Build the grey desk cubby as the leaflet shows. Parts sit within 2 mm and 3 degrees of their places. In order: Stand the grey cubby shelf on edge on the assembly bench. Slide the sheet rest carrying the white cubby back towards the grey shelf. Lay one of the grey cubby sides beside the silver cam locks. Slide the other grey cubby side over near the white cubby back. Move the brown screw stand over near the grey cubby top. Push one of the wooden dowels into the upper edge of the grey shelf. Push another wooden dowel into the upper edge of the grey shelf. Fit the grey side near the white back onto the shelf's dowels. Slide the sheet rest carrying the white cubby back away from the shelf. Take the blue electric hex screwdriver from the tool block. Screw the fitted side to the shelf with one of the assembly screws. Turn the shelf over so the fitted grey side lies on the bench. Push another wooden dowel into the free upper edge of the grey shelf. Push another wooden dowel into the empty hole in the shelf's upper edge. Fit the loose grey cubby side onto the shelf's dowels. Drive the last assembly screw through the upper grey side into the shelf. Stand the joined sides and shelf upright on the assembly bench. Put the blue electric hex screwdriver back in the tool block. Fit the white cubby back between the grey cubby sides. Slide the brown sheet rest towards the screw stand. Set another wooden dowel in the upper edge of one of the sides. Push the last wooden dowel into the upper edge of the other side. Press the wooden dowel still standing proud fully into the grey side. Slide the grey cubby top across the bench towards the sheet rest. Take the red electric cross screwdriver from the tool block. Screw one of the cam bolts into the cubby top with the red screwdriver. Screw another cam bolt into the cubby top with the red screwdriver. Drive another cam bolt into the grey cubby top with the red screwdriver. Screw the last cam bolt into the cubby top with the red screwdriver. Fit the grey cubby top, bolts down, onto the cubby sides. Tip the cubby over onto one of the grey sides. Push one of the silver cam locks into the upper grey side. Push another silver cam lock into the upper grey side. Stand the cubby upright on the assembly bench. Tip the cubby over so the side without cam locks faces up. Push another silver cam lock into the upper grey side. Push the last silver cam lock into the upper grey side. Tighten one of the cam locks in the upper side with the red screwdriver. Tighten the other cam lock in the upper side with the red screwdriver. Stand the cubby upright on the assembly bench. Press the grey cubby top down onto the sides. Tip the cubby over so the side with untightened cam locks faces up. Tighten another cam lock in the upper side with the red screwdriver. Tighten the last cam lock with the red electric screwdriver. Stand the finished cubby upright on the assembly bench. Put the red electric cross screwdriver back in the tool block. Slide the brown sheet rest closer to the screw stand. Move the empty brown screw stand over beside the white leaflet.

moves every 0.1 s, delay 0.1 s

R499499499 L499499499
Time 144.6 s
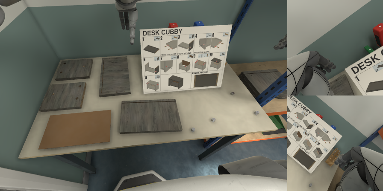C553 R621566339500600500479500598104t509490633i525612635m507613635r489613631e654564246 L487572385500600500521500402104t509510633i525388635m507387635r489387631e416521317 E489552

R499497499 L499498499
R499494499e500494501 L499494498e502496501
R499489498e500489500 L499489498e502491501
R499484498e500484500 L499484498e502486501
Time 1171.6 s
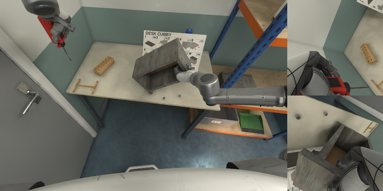C556 R556632387520511597421561509011t516535634i525562635m510562635r489562631e634576298 L413582376447585503488496401036t514476634i525423636m507425635r489426631e382498292 E495556

R469480502498500487500t508555464 Lt508450476
R469482502498500487500t508555464m496482491 Lt508450476
R469483502499501487500t508555464 Lt508450476
R468484503499501487500t508555464e464492534 Lt508450476i497532488
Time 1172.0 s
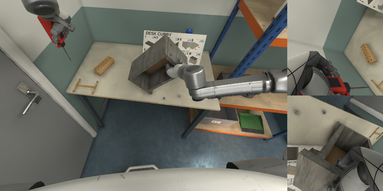C556 R544625388522510597434575507011t516535634i525562635m510562635r489562631e624571312 L413582376447585503488496401036t514476634i525423636m507424635r489426631e382498292 E495556

R468486503499500487500t508555464e461491533 Lt508450476
R467488503498500487500t508555464e459491531 Lt508450476
R467490502498501487500t508555464e458494528 Lt508449476
R467491502498501487500t508555464e455495526 Lt508449476
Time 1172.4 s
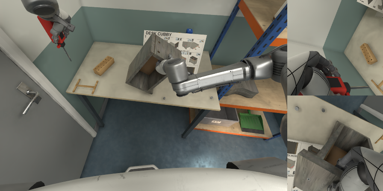C556 R530620390523507597450586506011t516535634i525562635m511562635r489562631e609568324 L413582376447585503488496401036t514476634i527424636m507425635r489426631e382498292 E495556

R467493503499501488500t508555464e454496523 Lt508449476
R467494503499501488500t508555464e454497520 Lt508449476
R467496503499501488500t508555464i494467481m495481490e451497518 Lt509449476
R467496502499501488500t508554464 Lt509449476
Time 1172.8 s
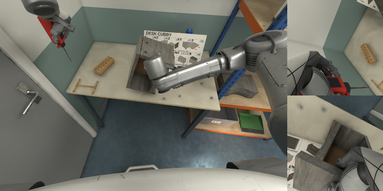C556 R516619391525505597467594504011t516535634i525561635m511563635r489565632e591566334 L413582376447585503488496401036t514476634i527424636m507425635r489426631e382498292 E495556

R468496502499500490500t509555463r499488495 Lt509449476i495532488
R471495500500500492500t509554464 Lt509449476
R477497500500500494500t509555463 Lt509449476
R484497500501500496500t509554463 Lt509449476
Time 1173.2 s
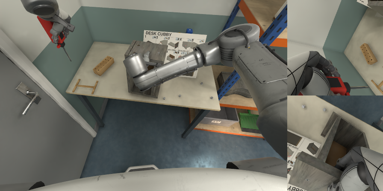C556 R503619392526503596485599501011t516536634i525562635m512564636r489568633e572565338 L413582375447585503488496401036t514476634i526424636m507425635r489426631e382498291 E495556

R489498500501499497500t509555463r500489496 Lt509449476
R490498500501499497500t509554463 Lt509449476
R491499500501500496500t509554463 Lt509449476
R490499500500500496500t509554463i494466480
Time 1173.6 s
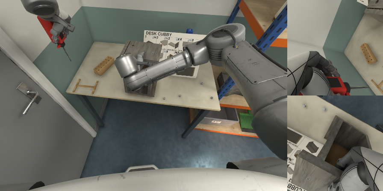C556 R497620393526502597491600500011t516536634i525562636m511564635r489566632e564566339 L413582375447585503488496401036t514476634i526423636m507424635r489426631e382498292 E495556

R489499499500500496500t509554463
R489499499500500496500t509554464i494465480
R491500499501500496500t509554464
R494500500t509554464
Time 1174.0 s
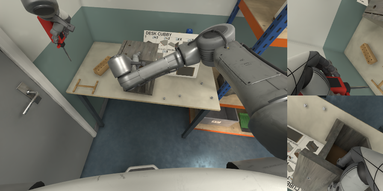C556 R493621394526501596497600500011t516536633i525563636m511564635r489565632e558566339 L413582376447585503488496401036t514476634i526423636m507424635r489426631e382498292 E495556

Rt509554464i494464479
R501497499500499499500t509553464
Rt509553464
Rt509553464
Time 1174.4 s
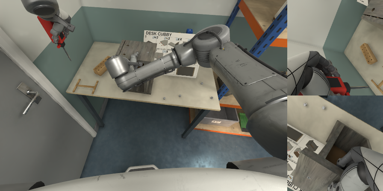C556 R491622394526500597499600500011t516537633i525563636m511564636r489565632e555567339 L413582376447585503488496401036t514476634i526423636m507424635r489426631e382498292 E495556

Rt508553464
Rt508553464
R501498498t506544476i495471486m495483492r500494498
R500500498t501516495i499490497m498495498r500498499
R500501499t500499500i500501500m501500500r500501500
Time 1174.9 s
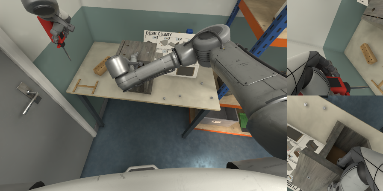C556 R491622394526500597499600500011t516536633i525563636m510564636r489565632e555567339 L413582376447585503488496401036t514476634i526423636m507424635r489426631e382498292 E495556

Rm501500500
Rm501500500r500501500
Rt500500499i499500499m500500499r500501500
Rt500498499i499502499m501502499r500503500
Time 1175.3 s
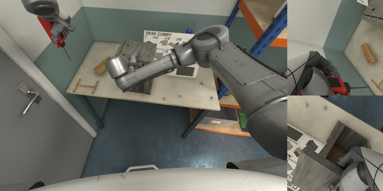C556 R490622395526500597500600500015t516534634i525566636m511566636r489566632e554567340 L413582376447585503488497401036t514476634i526423636m507424635r489426631e382498293 E495556

Rt499495500i499506499m500506499r500506500
Rt499492501i500509500m499508500r500508499
R502500498t498491501i500510500m497509500r500510499
R503500498t498491500i500510500m498509500r500510500
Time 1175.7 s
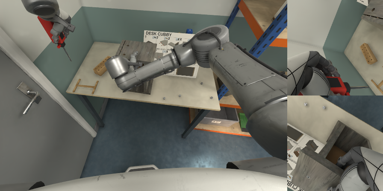C556 R490622395526500597500600500025t515529633i525571635m510571635r489572632e554567339 L413582376447585503488496401036t514476634i526423636m507424635r489426631e382498292 E495556

Rt499493500i500508500m497508500r500508500
R503499498m498505500r500504500
hold
hold
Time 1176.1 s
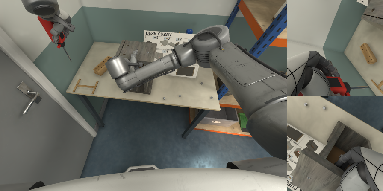C556 R491622395526500597500600500045t514520634i525582635m507581635r489582631e555567339 L413582376447585503488497401036t514476634i526423636m507424635r489426631e382498292 E495556

R498499488
R495499476
R492499467
R492498466
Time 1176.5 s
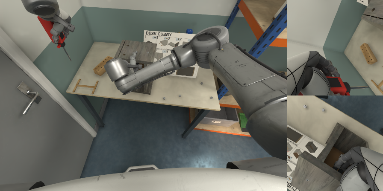C556 R490623390526500597500600500046t513519634i525582635m507582635r489582631e554568339 L413582376447585503488496401036t514476634i526423636m507424635r489426631e382498292 E495556

R493499468
R494499473
R497499485 Lt512449475r501507498
hold
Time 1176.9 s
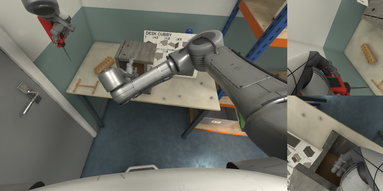C556 R487622378525500597500600500046t513519634i525582635m507582635r489582631e552571339 L413582376447585503488497401036t514476634i526423636m507424635r489426631e382498293 E495556

R501499499
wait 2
Lt512449475
Lt512449475
R501498499 Lt512449475
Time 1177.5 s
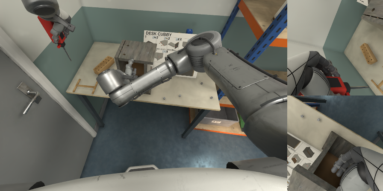C556 R486622377526500597500600500046t513519634i525582635m507582635r489582631e551571338 L413582376447585503488497401036t514476634i526423636m507424635r490426631e382498293 E495556

Lt512449475
Lt512449475
Lt512449475
Lt512449475
Ri500501500m500499500 Lt513449475
Rt499493502i498509502m499490496r500494498 Lt513449475
Rt497483502i495520502m499473478r499476486 Lt513449475
Rt496475500i494525499m500467456r500464465 Lt513449475
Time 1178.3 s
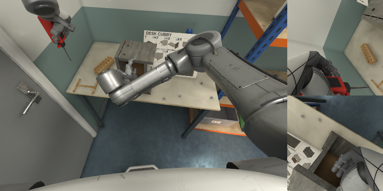C556 R486622377526500597500600500050t513515635i524588637m506575633r488579630e551571338 L413582376447585503488497401036t514476634i526423636m507424635r490426631e382498293 E495556

Rt497478497i494520496m501478457r501469450 Lt513449475
Ri498511497m501492472r501487459 Lt513449475
Ri498504499m501499488r501497476 Lt513449475
Rm500500494 Lt513449475
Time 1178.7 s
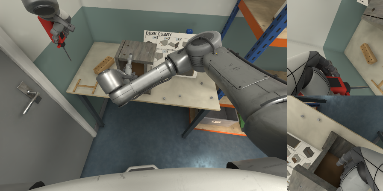C556 R486622377526500597500600500072t509491633i518612634m507547585r489544577e551571338 L413582376447585503488497401036t514476634i526423636m507424635r490426631e382498293 E495556

Rm500500496r500500496 Lt513449475
Ri499500500 Lt513449475
R502499496500502503500t501507501i499497501m500500499e500499500 Lt514449475
R503499493499504508500t502510501i500494501 Lt514449475
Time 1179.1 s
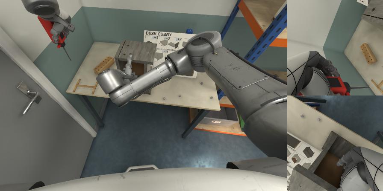C556 R486622377526500597500600500073t509490633i516612634m507547580r489544571e551571338 L413582376447585503488497401036t514476634i526423636m507424635r490426631e382498293 E495556

R504499490498506513500t502512501i500491501 Lt514449475
R505500487497507516500t502511500i500490500 Lt514449475
R506500486497508517500t502511497i500490500 Lt514449475
R505500486497509518500t502511494i500490497 Lt514449475
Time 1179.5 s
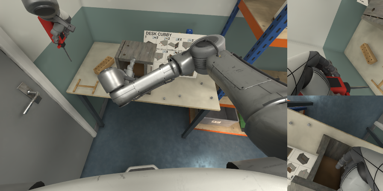C556 R488623373533509594481598497052t511505634i516600636m507547580r489544571e554574338 L413582376447585503488497401036t514476634i526423636m507424635r490426631e382498293 E495556

R505500486498509518500t503510490i500489493 Lt514449475
R506500486498508518500t503510491i500490490 Lt514449475
R506500486498508518500t502510494i500490491 Lt514449475
R506499486497509518500t502508498i501491495 Lt514449475
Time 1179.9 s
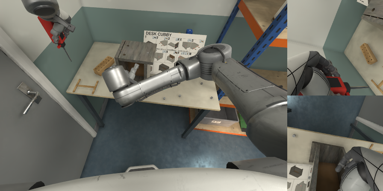C556 R490624367540523589456590497031t514519623i516586627m507547580r489544571e561580336 L413582376447585503488497401036t514476634i526423636m507424635r490426631e382498293 E495556

R506500486497509518500i501490498 Lt514449475
R506500486497508518500 Lt514449475r499507498
R508502487498509517500t500502500i500495500 Lt515449475
R512504488497510517500t500503500i500495500 Lt515449475
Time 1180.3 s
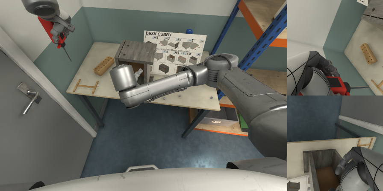C556 R492625362543538582434575500020t515525622i517575624m507547580r489544571e569586333 L413582376447585503488497401036t514476634i526423636m507424635r490426631e382498293 E495556

R520510491497510516500t501505500 Lt515449475
R529516494496511515500t501505500 Lt515449475
R537523497495513514500t500503499i500496499m500500499r500500499 Lt515449475
R543527500494513513500t500501500i500499500m500501500r501500500 Lt515449475
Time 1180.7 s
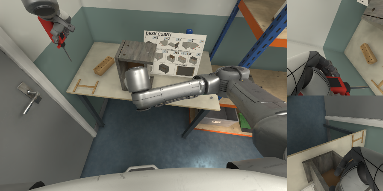C556 R501631358545552572420559508013t516530622i518571624m507547580r489544571e580595327 L413582376447585503488497401036t514476634i526423636m507424635r489426631e382498293 E495556

R547530502494513512500 Lt515449475
R548531503494513511500i500501500m500500501r500500501e547509471 Lt515449475
R547532503493514511500 Lt515449475
R546530505493514512500 Lt515449475i496533487
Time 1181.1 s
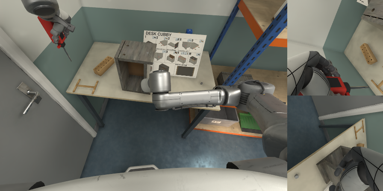C556 R519644359548566558413546519012t516530622i518571624m507547580r489544571e599601315 L413582376447585503488497401036t514476634i526423636m507424635r489426631e382498293 E495556

R543527507493514512500 Lt515449475
R539523509494513513500 Lt515449475
R534520512494513513500 Lt515449475
R530517514494513514500 Lt515449475
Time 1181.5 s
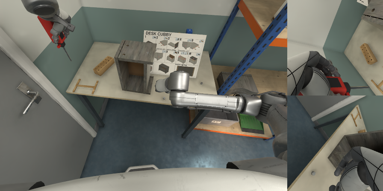C556 R536656362544580541411533532012t516530622i518571624m507547580r489544572e615602303 L413582376447585503488497401036t514476634i527424636m507424635r490426631e382498293 E495556

R527515516493513514500 Lt515449475
R527514516494513514500 Lt515449475
R527514516494513514500 Lt515449475
R527515515494513514500 Lt515449475
